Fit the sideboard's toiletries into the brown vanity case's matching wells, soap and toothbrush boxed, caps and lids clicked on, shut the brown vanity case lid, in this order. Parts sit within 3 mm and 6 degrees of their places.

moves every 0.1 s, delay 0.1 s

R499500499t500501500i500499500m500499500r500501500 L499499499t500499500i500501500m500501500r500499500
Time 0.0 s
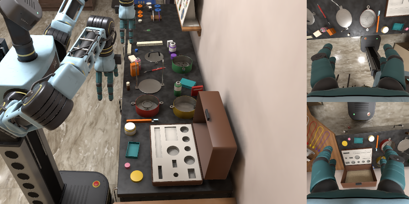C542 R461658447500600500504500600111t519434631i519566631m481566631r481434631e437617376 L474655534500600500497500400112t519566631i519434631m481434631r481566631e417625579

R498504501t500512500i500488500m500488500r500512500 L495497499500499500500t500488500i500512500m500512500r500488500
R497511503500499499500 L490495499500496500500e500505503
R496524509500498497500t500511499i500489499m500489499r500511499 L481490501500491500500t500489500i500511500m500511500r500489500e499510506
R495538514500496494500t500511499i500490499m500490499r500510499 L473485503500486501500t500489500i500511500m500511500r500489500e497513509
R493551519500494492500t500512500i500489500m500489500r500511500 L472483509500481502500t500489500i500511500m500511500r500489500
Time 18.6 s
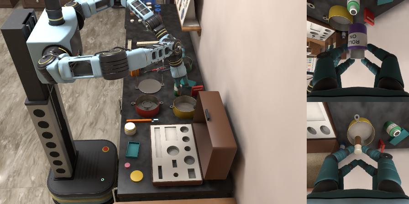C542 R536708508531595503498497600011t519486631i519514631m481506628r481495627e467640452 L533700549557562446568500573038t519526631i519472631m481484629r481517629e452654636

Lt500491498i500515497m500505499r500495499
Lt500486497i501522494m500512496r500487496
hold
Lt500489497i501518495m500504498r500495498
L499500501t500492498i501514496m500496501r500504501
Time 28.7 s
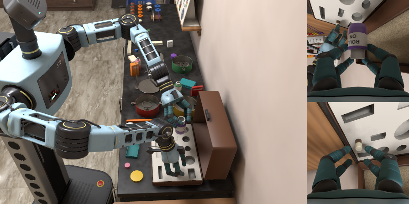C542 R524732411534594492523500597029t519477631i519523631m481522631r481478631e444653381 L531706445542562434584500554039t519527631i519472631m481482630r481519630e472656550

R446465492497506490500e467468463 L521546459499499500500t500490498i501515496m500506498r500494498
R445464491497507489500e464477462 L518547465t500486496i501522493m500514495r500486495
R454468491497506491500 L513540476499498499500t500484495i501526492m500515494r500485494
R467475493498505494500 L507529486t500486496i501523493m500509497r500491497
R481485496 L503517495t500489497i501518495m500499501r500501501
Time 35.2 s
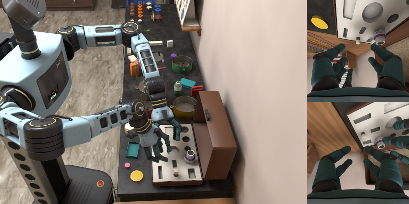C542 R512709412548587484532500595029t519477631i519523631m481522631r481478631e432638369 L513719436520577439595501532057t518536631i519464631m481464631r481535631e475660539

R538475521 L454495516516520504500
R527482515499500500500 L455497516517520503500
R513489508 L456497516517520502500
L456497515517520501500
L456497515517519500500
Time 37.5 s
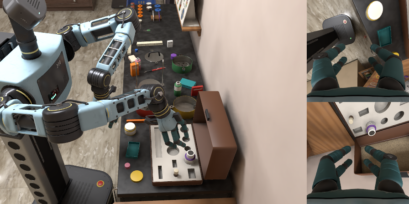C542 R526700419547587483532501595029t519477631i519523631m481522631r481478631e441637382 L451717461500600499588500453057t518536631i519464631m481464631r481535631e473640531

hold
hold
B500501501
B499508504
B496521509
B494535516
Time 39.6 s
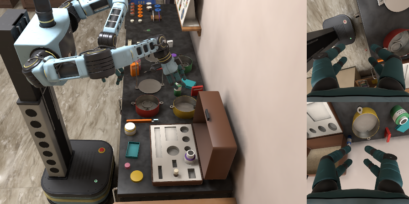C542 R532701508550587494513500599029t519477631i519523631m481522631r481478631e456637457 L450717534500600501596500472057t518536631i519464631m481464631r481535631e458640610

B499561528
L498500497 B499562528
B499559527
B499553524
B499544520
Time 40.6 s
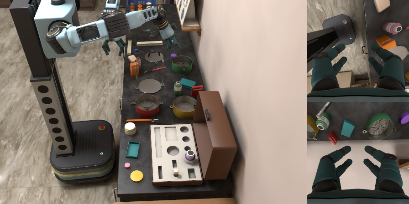C542 R531700580550587500498501600029t519477631i519523631m481522631r481478631e464637515 L446717593500600499599500486057t518536631i519464631m481464631r481535631e445640666

B506536517
B508548522
B509557526
B509561528
B509561528
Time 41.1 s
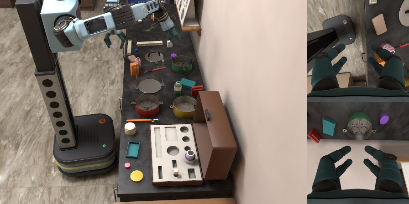C542 R531701608550587503492501600029t519477631i519523631m481522631r481478631e468637540 L446718617500600499600500492057t518536631i519464631m481464631r481535631e439640690

B509558527
B509552524
B507543520
B505531515
B503517508
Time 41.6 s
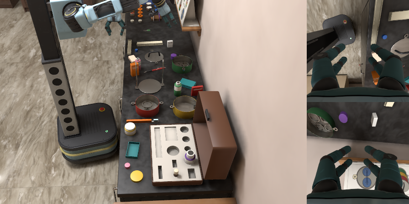C542 R528700651549587507483501599029t519477631i519523631m481522631r481478631e471637577 L443718652500600499600500501057t518536631i519464631m481464631r481535631e430640723

hold
hold
hold
hold
hold
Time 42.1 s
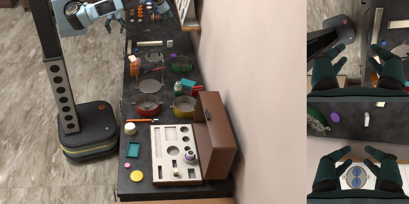C542 R528700656549587509482500598029t519477631i519523631m481522631r481478631e471637582 L442717656500600500600500502057t518536631i519464631m481464631r481535631e428640728

hold
hold
hold
hold
hold
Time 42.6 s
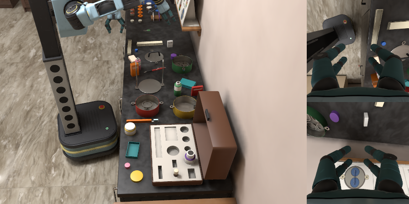C542 R527700657549587508482501598029t519477631i519523631m481522631r481478631e471637583 L442717657500600499600500502057t518536631i519464631m481464631r481535631e428640729

hold
L504504502t500495500i500505500m500505500r500495500
L510510503
L520520506t500495500i500505500m500505500r500495500
L529530509t500495500i500505500m500505500r500495500
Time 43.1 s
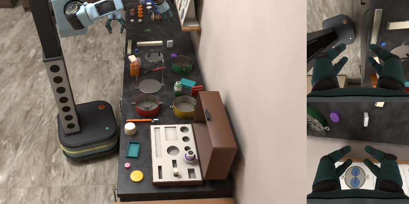C542 R527700657549587509482501598029t519477631i519523631m481522631r481478631e471637583 L443719657500600499600500502050t518533631i519467631m481467631r481533631e428641729

L535538511t500498500i500502500m500502500r500499500
L537543511500499499500t500495499i500508498m500508498r500493499
L532544510t500498500i500503500m500503500r500498500
L526541508t500494499i500509498m500510498r500491498
L516531505t500500501i500501500m500501500r500499500
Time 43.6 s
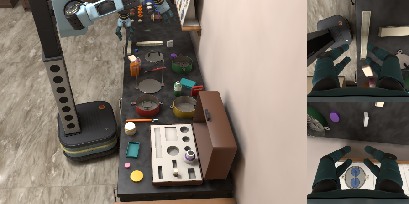C542 R528701657549587509482501598029t519477631i519523631m481522631r481478631e471637583 L457734661499600499600501503038t518527631i519473630m481474631r481527631e431651727

L508520503i500498501m500498501r500502501
L502510501m500496501
hold
Li500499500r500501500
Lm500499500
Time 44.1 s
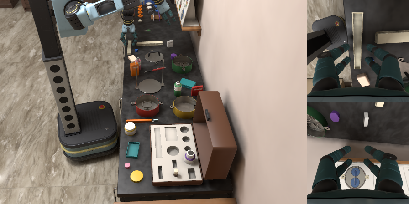C542 R527700657549587509482501598029t519477631i519523631m481522631r481478631e471637583 L462743663500600499600500503038t518527631i519473631m481474631r481527631e432656726

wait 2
L499505500501500500500
L499511501
L499516501
L499518501
L499515501
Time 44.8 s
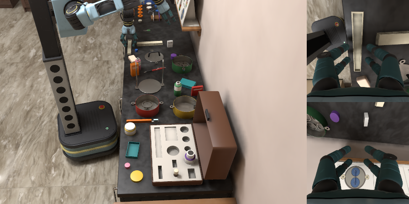C542 R527700657549587509482501598029t519477631i519523631m481522631r481478631e471637583 L462746663500600500600500503038t518527631i519473631m481473631r481527631e433657725

L498510500
L498505500
hold
hold
hold
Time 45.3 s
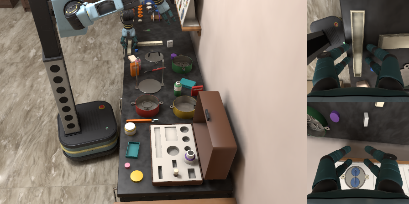C542 R527700657549587509482501598029t519477631i519523631m481522631r481478631e471637583 L462750663500600500600500503038t518527631i519473631m481474631r481527631e433659724

R500506502 L499500500t500493500i500506500m500506500r500494500
R502514505 L499498500t500487500i500512500m500512500r500488500
R504528509 Li500512500r500488500
R506541513 Lt500496499i500505499m500505499r500495499
R507551516 Lt500494497i500510496m500510496r500490496
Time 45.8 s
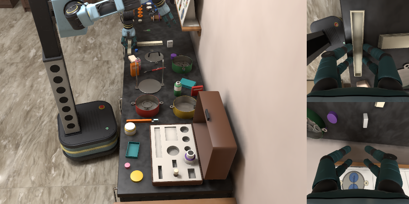C542 R529706659549587508482501598029t519477631i519523631m481522631r481478631e472640585 L462750663500600500600500503021t518518632i519481632m481481631r481519632e433659725

R508556517e503533528 Lt500490495i500517493m500516493r500485493
R507555516501499500500e501533527 Li500516494r500485494
R505549512
R503536508
R501522504 L499498500t500491497
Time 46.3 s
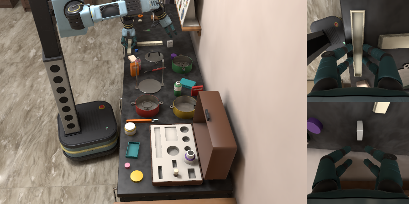C542 R532729665549587509481500598029t519477631i519523631m481522631r481478631e473653595 L462750663500600500600500503019t518517630i519482631m481482630r481517630e433659725

R500510502 L500493500500499500500
R499504500 L502485502e499489501
L507471506500496500500e496484506
L513458513500493500500e492477511
L520449520500489500500
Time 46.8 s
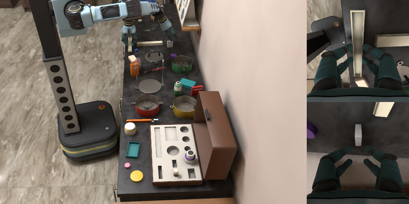C542 R532733666549587509481500598029t519477631i519523631m481522631r481478631e473657597 L463744664500600500600500506019t518517630i519482631m481482630r481517630e433656725

L526445526500486500500
L529447528500485500500
L529451528500486500500
L523462522501490500500
L516473515501494500500
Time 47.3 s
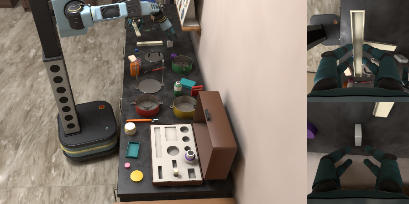C542 R532733666549587509481500598029t519477631i519523631m481522631r481478631e473657597 L474722675500600500597500525019t518517630i519482631m481482630r481517630e427647732

L508486508
L503494503500499500500
hold
hold
R500504500
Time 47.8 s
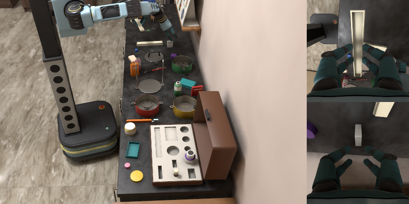C542 R532733666549587509481500598029t519477631i519523631m481522631r481478631e473657597 L478717678500600500596500529019t518517630i519482631m481482630r481517630e426645733

R500509500
R500516500
R500519500500500499500
R500516500
R499512499
